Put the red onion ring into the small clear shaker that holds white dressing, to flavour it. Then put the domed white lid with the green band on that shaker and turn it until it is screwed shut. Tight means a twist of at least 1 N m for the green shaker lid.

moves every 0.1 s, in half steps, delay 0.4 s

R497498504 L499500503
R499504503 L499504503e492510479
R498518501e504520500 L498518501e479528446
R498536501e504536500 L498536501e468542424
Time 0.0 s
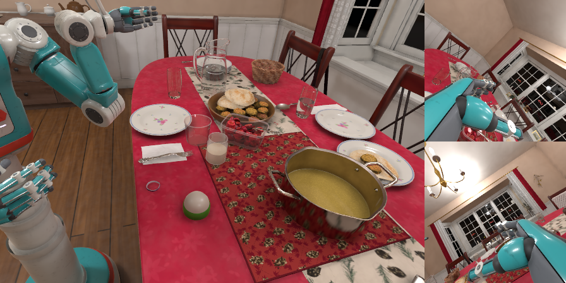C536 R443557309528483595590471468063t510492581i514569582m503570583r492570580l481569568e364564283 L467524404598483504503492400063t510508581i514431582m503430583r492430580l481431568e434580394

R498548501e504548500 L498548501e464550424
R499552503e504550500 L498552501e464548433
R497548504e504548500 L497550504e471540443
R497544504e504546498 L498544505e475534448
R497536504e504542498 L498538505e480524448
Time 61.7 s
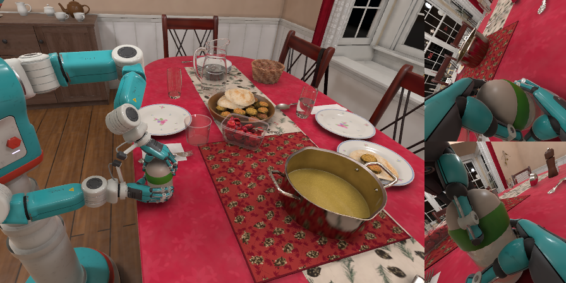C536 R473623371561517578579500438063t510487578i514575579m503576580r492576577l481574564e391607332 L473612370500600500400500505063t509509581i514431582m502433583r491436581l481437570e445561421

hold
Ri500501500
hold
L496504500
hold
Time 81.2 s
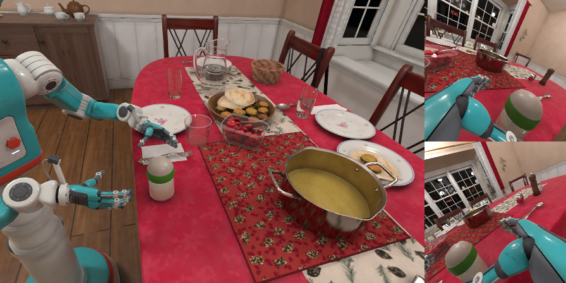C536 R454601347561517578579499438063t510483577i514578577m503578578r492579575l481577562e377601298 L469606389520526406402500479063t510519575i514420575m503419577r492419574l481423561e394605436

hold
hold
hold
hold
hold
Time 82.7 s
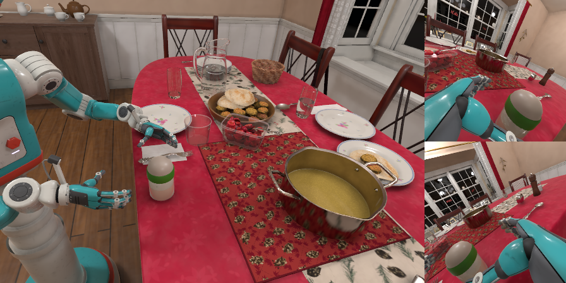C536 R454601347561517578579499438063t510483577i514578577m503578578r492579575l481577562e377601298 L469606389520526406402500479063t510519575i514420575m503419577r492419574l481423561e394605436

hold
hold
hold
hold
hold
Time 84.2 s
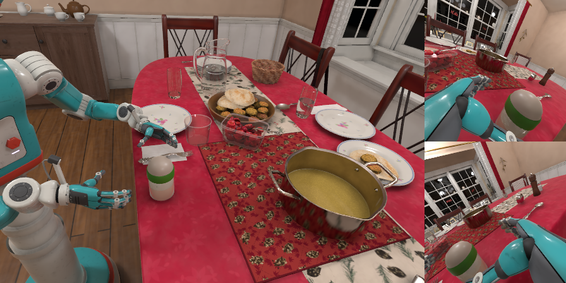C536 R454601347561517578579499438063t510483577i514578577m503578578r492579575l481577562e377601298 L469606389520526406402500479063t510519575i514420575m503419577r492419574l481423561e394605436

hold
hold
hold
hold
hold
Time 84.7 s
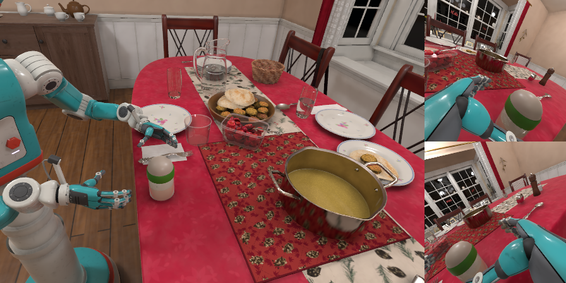C536 R454601347561517578579499438063t510483577i514578577m503578578r492579575l481577562e377601298 L469606389520526406402500479063t510519575i514420575m503419577r492419574l481423561e394605436

hold
hold
hold
hold
hold
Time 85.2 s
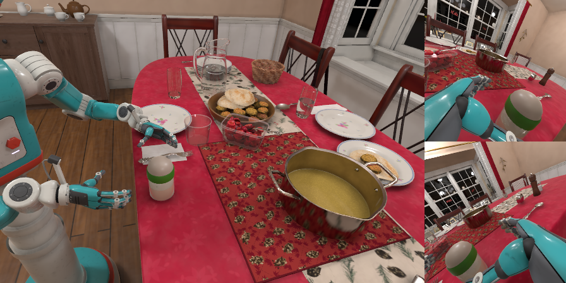C536 R454601347561517578579499438063t510483577i514578577m503578578r492579575l481577562e377601298 L469606389520526406402500479063t510519575i514420575m503419577r492419574l481423561e394605436

hold
hold
hold
hold
hold
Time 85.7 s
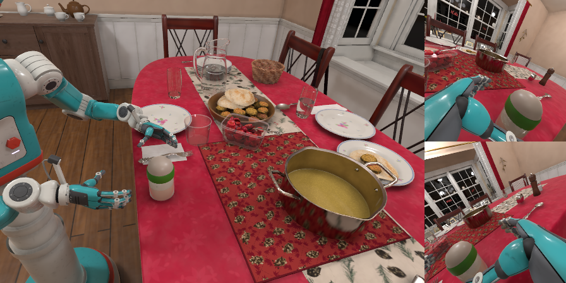C536 R454601347561517578579499438063t510483577i514578577m503578578r492579575l481577562e377601298 L469606389520526406402500479063t510519575i514420575m503419577r492419574l481423561e394605436

hold
hold
hold
hold
hold
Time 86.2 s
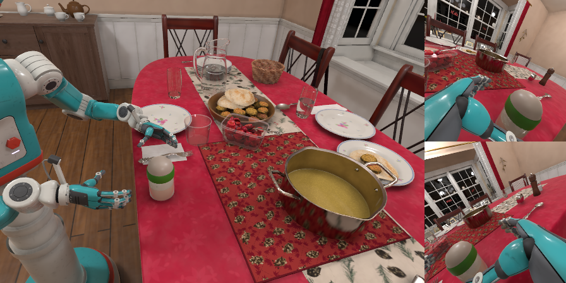C536 R454601347561517578579499438063t510483577i514578577m503578578r492579575l481577562e377601298 L469606389520526406402500479063t510519575i514420575m503419577r492419574l481423561e394605436

hold
hold
hold
hold
hold
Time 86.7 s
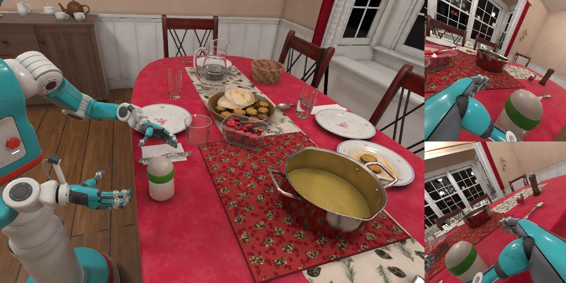C536 R454601347561517578579499438063t510483577i514578577m503578578r492579575l481577562e377601298 L469606389520526406402500479063t510519575i514420575m503419577r492419574l481423561e394605436

hold
hold
hold
hold
hold
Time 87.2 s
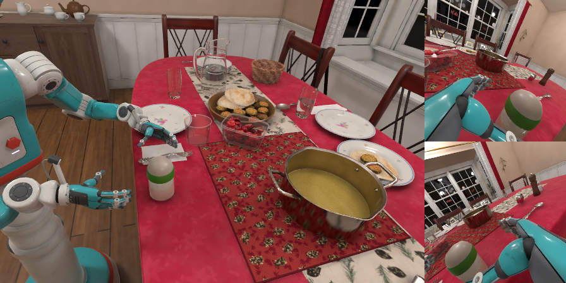C536 R454601347561517578579499438063t510483577i514578577m503578578r492579575l481577562e377601298 L469606389520526406402500479063t510519575i514420575m503419577r492419574l481423561e394605436

hold
L502530499t500499501i500502501m500502501r500502501l500501500
L504560494t500495503
L509568472t501482507i500508504m500506502
L513558447t500495502i500501501m500502501
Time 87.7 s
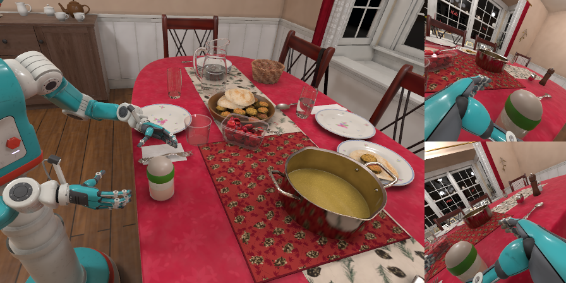C536 R454601347561517578579499438063t510483577i514578577m503578578r492579575l481577562e377601298 L469606389520526406402500479063t510519575i514420575m503419577r492419574l481423561e394605436

L516542431t500484504i500507503m500505501
L512528428t500509496i500497499m500498499l499497498
L507518441m500497499
L505510460l500499499
L502504481
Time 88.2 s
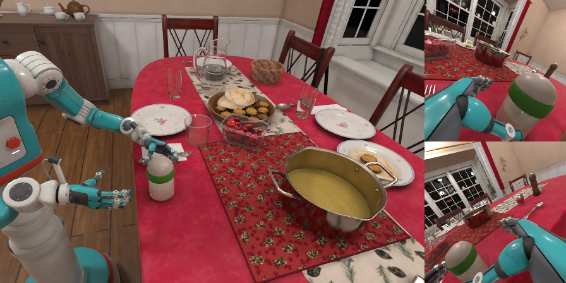C536 R454601347561517578579499438063t510483577i514578577m503578578r492579575l481577562e377601298 L471619383520526406402500479063t510508580i514425578m503424579r492421575l482425563e396609431

hold
R498500501 L498498501
hold
hold
hold
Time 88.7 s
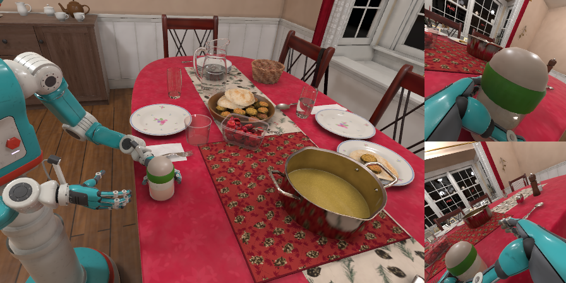C536 R454601347561517578579499438063t510483577i514578577m503578578r492579575l481577562e377601298 L474624370520526406402500479063t510516577i514422577m503421578r492421575l481424562e400614421

hold
hold
hold
hold
hold
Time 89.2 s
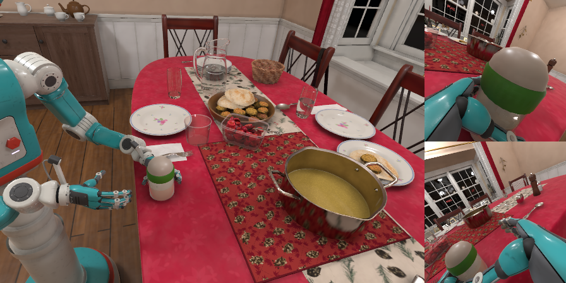C536 R454601347561517578579500438063t510483577i514578577m503578578r492579575l481577562e377601298 L474624370520526406402500479063t510517576i514422577m503421578r492421575l481424562e400614420

hold
hold
hold
L498498501t500497502i500506503m500505503r500505503l500504503
Lt500495502
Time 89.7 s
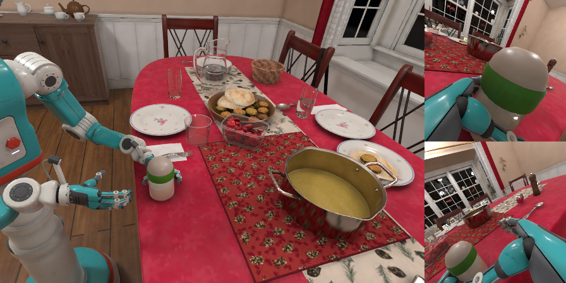C536 R454601347561517578579499438063t510483577i514578577m503578578r492579575l481577562e377601298 L474624370520526406402500479063t510517576i514422577m503421578r492421575l481424562e400614420

Lt500496502i500505503m500505503r500505503l500505504
Lt500497502i500504503m500505503r500504503l500504503
Lt500503499i500504502m500505502r500504502l500504503
Li500505502m500505501r500505502l500504503
Lt500503498i501500500m500505500r500506501
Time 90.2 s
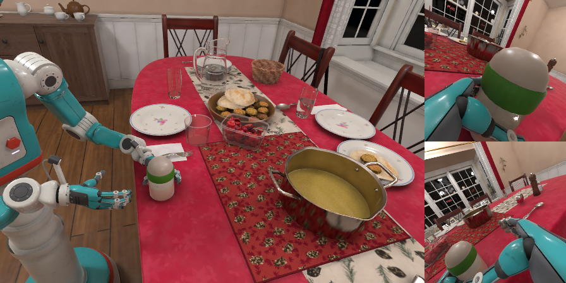C536 R454601347561517578579499438063t510483577i514578577m503578578r492579575l481577562e377601298 L474624371520526406402500479063t510514578i514426579m503425580r492424577l481427564e400614421

Li500498499m500505500l500503502
Lm500506500r500505500
Li500499500m500506500r500504500l500503502
Lt500493503i500504501m500503500
Lt501475506i500514503m500507500
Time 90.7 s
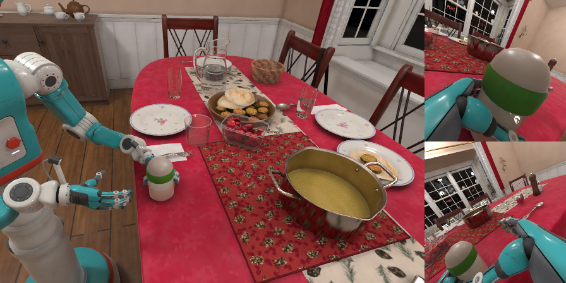C536 R454601347561517578579499438063t510483577i514578577m503578578r492579575l481577562e377601298 L474624371520526406402500479063t510516577i514431582m503432582r492431580l481433568e400614421

Lt503458505i499523503m500511500
Lt503458500i499522501m500516499r500509500
L500498500i499524501m500519498r501511501
L500484500t501453495i500531497m500525495l501507502
L502470504500496500500t498453495m501525495r501510500
